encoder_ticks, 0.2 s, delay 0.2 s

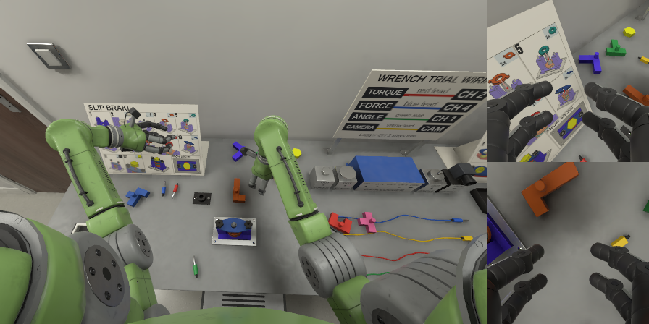R joints -22 -30 91 48 55 -141 105, 434 -54 133, -1 0 -100, 88 -47 -1, 48, tips 18 -32 147, 18 32 147, -18 32 146, -18 -32 147. L joints 35 -29 94 44 89 -117 61, 536 284 237, 55 -55 -64, -71 -71 0, 33, tips 19 24 146, 18 -24 147, -18 -24 147, -18 24 147. Torso joints 728. Base. Head 2 57. Camera 104 4 762, 55 2 -84, 4 -100 0
1800,1708,3084,2595,2675,442,3241,48,18,-32,147,18,32,147,-18,32,146,-18,-32,147,2446,1722,3120,2550,3057,721,2738,33,19,24,146,18,-24,147,-18,-24,147,-18,24,147,728,0,0,2048,2071,2694

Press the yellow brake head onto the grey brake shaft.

1956,1858,2965,2540,2628,503,3104,48,18,-32,147,18,32,147,-18,32,146,-18,-32,146,2446,1725,3118,2548,3058,720,2738,33,18,25,146,18,-24,147,-18,-24,147,-18,24,146,728,0,0,2048,2070,2694
